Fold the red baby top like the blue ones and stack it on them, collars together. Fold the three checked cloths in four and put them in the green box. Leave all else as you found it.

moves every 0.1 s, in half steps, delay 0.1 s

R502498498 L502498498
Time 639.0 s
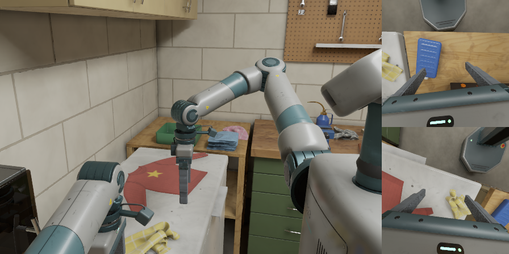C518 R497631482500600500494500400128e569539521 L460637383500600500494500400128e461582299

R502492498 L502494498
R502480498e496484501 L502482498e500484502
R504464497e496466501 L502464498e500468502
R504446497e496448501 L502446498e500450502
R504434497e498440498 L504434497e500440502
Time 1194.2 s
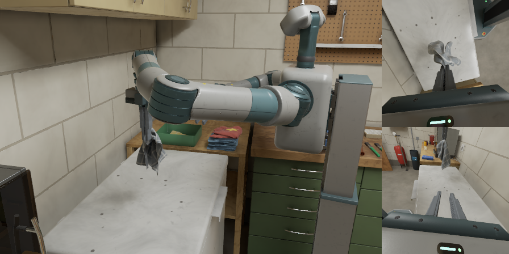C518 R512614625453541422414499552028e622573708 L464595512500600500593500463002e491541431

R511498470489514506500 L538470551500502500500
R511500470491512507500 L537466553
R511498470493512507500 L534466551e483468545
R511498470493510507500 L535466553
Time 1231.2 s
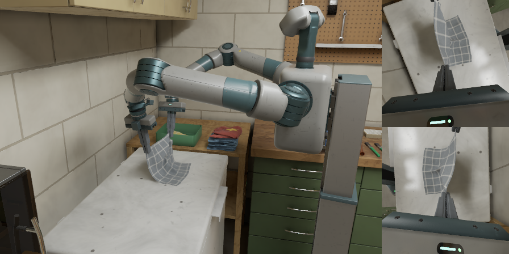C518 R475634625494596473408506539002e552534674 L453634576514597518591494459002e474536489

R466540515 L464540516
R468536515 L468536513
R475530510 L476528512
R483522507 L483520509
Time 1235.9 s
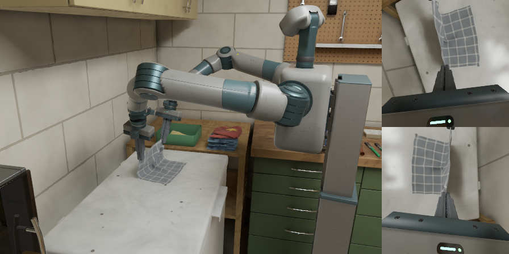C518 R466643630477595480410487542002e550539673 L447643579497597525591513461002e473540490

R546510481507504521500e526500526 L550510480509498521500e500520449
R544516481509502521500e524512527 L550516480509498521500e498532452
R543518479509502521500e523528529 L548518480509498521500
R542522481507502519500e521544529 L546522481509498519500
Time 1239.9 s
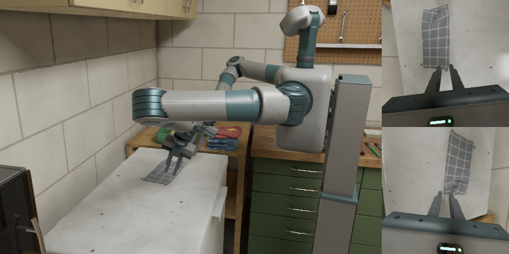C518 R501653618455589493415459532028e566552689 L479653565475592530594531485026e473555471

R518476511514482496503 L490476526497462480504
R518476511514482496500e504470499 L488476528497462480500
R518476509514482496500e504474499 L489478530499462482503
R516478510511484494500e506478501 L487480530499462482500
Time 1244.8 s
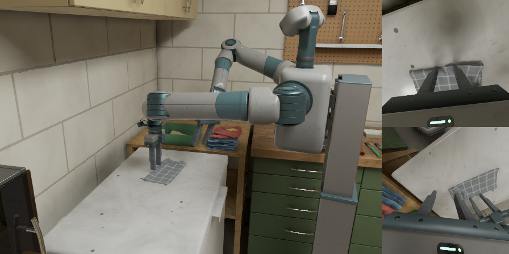C518 R510640617469594512424483437058e555529675 L459664601500600500535500594049e476568523

hold
hold
hold
hold
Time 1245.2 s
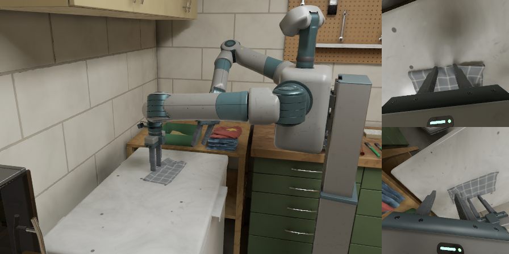C518 R510641616469594512427484433061e555531675 L459666601500600500535500594049e476569523

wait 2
L504500497
L504506497
L504508497
L504510497
L504508497
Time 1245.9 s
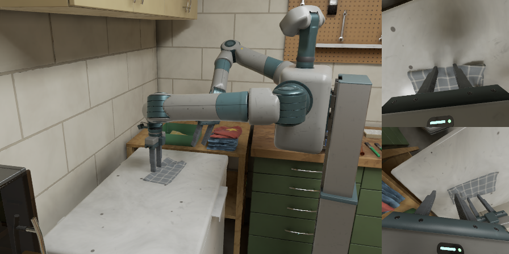C518 R510641616469594512427484433061e555531675 L460667601500600500535500594049e476569523

hold
hold
L502506498
L504506497500500500492
hold
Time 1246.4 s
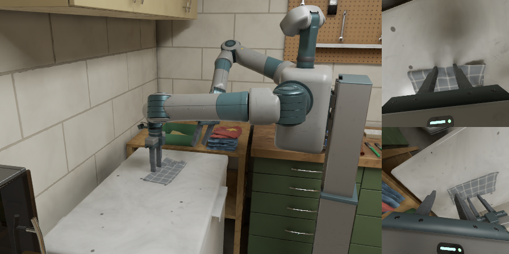C518 R510641616469594512427484433061e555531675 L460667601500600500535500594049e476569523

hold
L502504498
L502504498500500500492
hold
hold
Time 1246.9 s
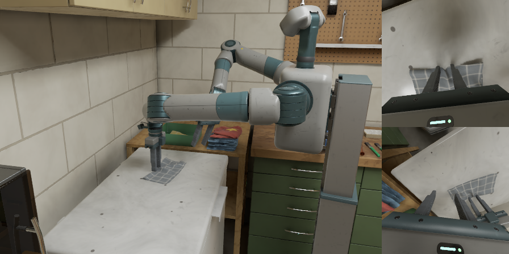C518 R510641616469594512427484433061e555531675 L460667601500600500535500594033e476569523

hold
L502506498500500500490
hold
hold
L504504497
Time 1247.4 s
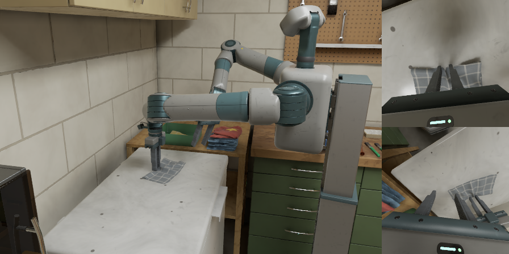C518 R510641616469594512427484433061e555531675 L460667601500600500535500594024e476569523

L504504497500500502492
hold
L502506498
hold
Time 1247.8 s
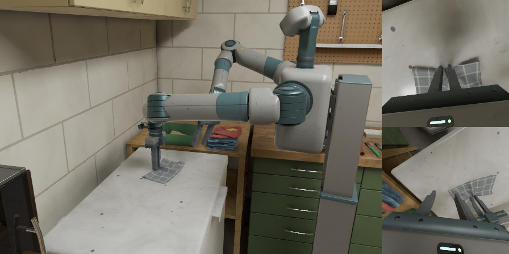C518 R510641616469594512427484433061e555531675 L460667601499600500535500594016e476569523

L502504498500500500493
hold
L502506498500500500497
hold
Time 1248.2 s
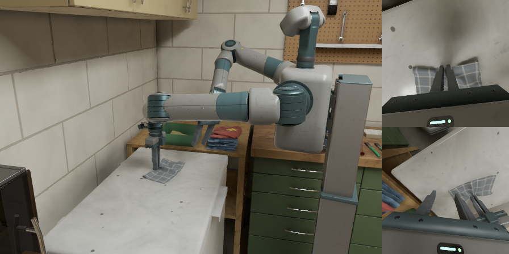C518 R510641616469594512427484433061e555531675 L460667601500600500535500594005e476569523

hold
hold
L502504498
hold
L502506498
hold
hold
L502504498
hold
L502506498
hold
hold
L502504498
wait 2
L502506498
hold
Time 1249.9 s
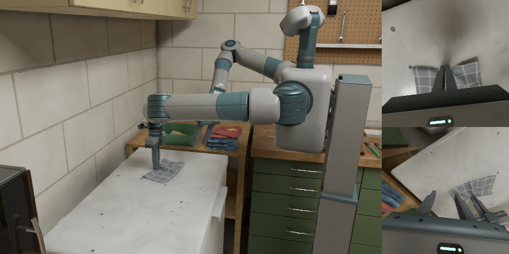C518 R510641616469594512427484433061e555531675 L460667601500600500535500594005e476569523

hold
L502504498
hold
L502506498
hold
hold
L502504498
hold
L502506498
hold
hold
L502504498
hold
hold
L502506498
hold
hold
L502504498
hold
L502506498
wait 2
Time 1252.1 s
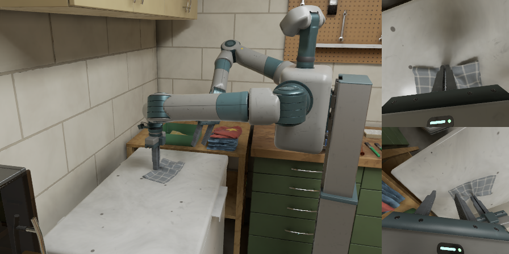C518 R510641616469594512427484433061e555531675 L460667601500600500535500594005e476569523

L502504498
hold
hold
L502506498
hold
hold
L502504498
hold
L502506498
hold
hold
L502504498
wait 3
R499500494502498502500 L502502498500500500500
R496500490504496501500 L502500498498500498495
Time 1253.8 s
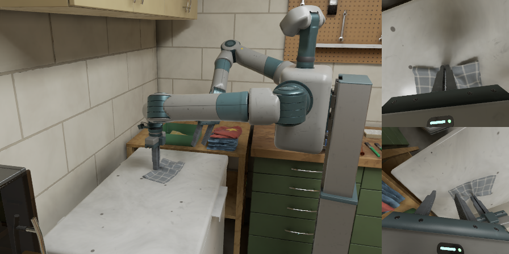C518 R510641616469594512427484433061e555531675 L460667601500600500535500594005e476569523

R491502483507492503500 L504498497
R486502478507488503503 L504494497499500496500
R483502472509486503500 L504488497499500496500
R481504469509484505500 L504484497499500494500
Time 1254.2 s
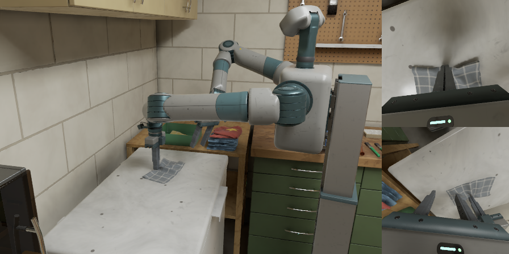C518 R509641614467593513431485429064e552531673 L460666601501600499535500594002e476569523

R481504467509484505500 L504482497497502494500
R481506467509484505500 L504482497497502494500
R478504465511482504500 L504482497497500494500
R478506465511482504503e465502457 L504484497499500494500
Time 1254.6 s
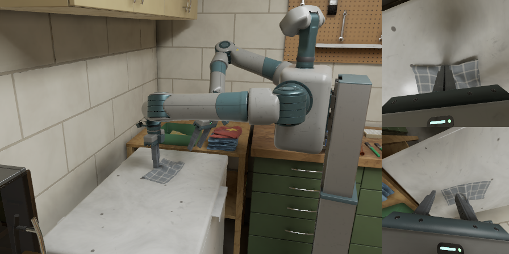C518 R505642609463592515438488422064e547532667 L460664601505600498536500593002e476569524

R476506465511484504500e467502457 L504484497499500494500
R476506465509484505500e469504456 L504484497
R476506465509486505500 L506484497497500496500
R476506465509484505500 L506482499497500494500
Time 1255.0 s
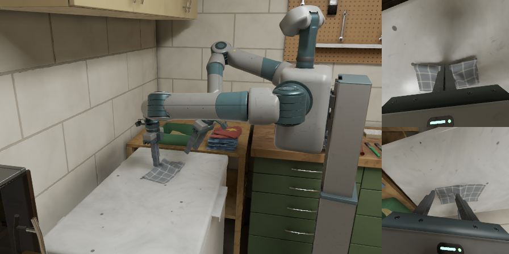C518 R501643603460590517446491416067e541532659 L460661601508600497536500593002e477568524

R474506466509484505500 L506484499497500494500
R473506468509484505503 L504484497497500494500
R475506468509486505500 L504484497
R477506469509488505500 L504484497499500496500
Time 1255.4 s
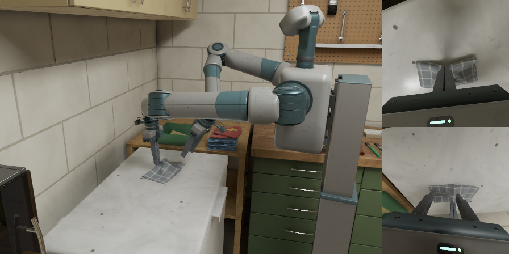C518 R496645598456588518454495411070e536533652 L461659601511599495536500593002e477567525

R480504475507490503500 L504486497499500496500
R485504480504492501500 L504490497
hold
hold
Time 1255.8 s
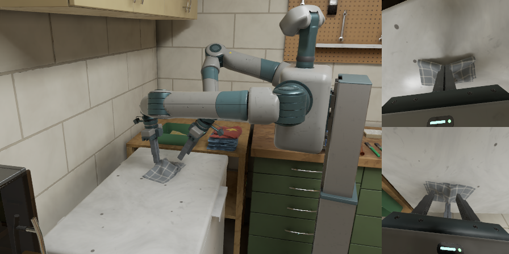C518 R492646593454587518460498409070e533534647 L461657600513599495536500593002e477567525

hold
hold
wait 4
R498498500
R490498500502498502500 L504496499
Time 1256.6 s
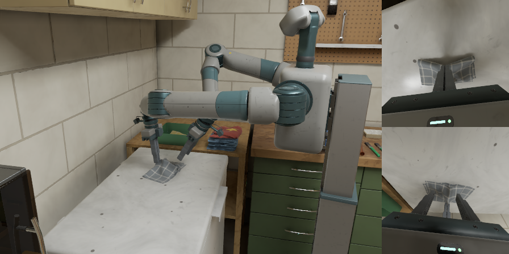C518 R492646593454587518460498408070e532534646 L461657601513599495536500593002e477566525

R480500501 L504494499
R472500500502498502503
R466502501 L502492498
R462504500502498502500e494504489 L502492500
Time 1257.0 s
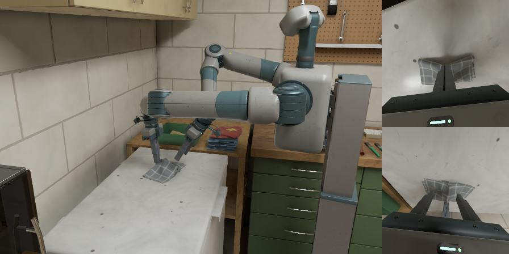C518 R488646593453586519461498408073e532534645 L461657601513599495536500593002e477566525

R460506500e494504491 L502490500
R462508500503498504500 L502492500
R464508502 L502492498
R466510503502498502500 L502492498
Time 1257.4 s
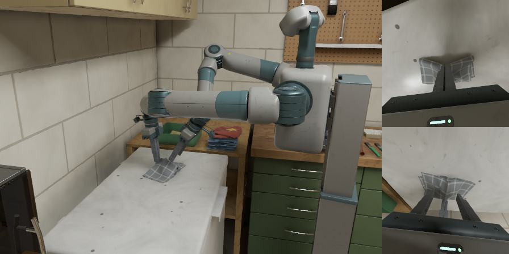C518 R481648594452586519462499408073e531535643 L461655601513599495536500593002e477566525

R466514505502498502500 L502492500
R467520507 L502490500
R469530509e493548507 L502490500
R471534509500498502500e497562521 L502490500
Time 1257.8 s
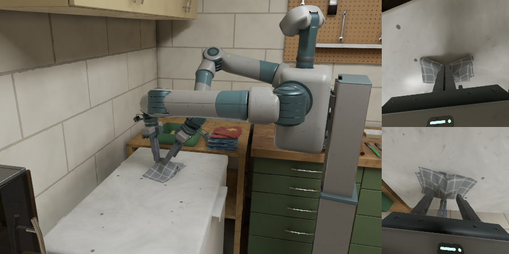C518 R475651595451585520462500407073e530538642 L461654601513599495536500593002e477565525

R475536510e499562522
R481536511 L502494500
R487534508
R489532506500500502497
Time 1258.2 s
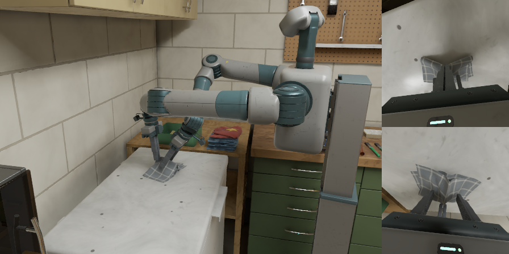C518 R471657596451585520463500407073e530547645 L461653601513599495536500593002e477565525

R492530503500500502497
R494526503500500500490
R496516501500500500500
R500508500
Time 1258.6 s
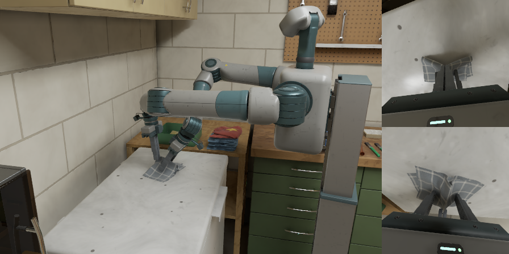C518 R469662597450585520463500407063e529551645 L461653601513599495536500593002e476564525

hold
hold
R502498500500500500490
R502498500500500500490
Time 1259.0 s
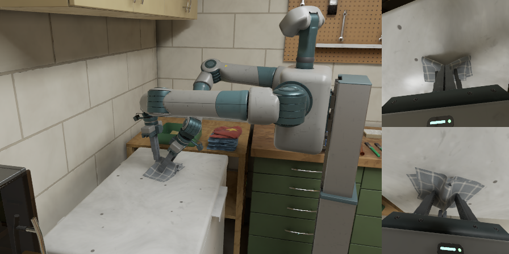C518 R469663597450585520463500407053e529552644 L461653601513599495536500593002e476565525

R502498500500500500497
hold
R502498500
hold
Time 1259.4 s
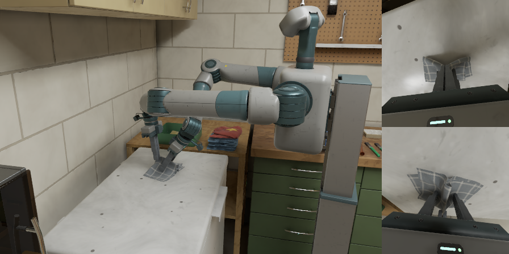C518 R469663597451585520463500407050e529552644 L461653601513599495536500593002e476565525

R502498500500500500490
hold
R502498500500500500497
hold
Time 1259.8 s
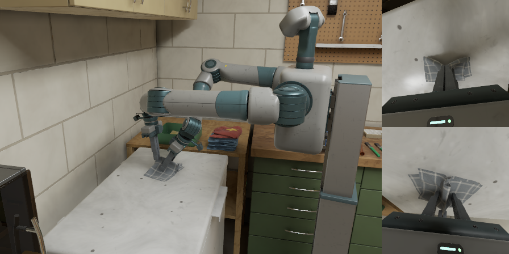C518 R469663597451585520463500407037e529552644 L461653601513599495536500593002e476565525

R502498500500500502490
hold
R502498500
R502498500500500500500
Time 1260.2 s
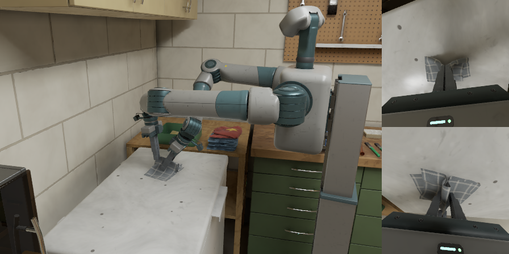C518 R469663597450584520463500407027e529552645 L461653601513599495536500593002e476565525

hold
R502496500500500500490
hold
hold
hold
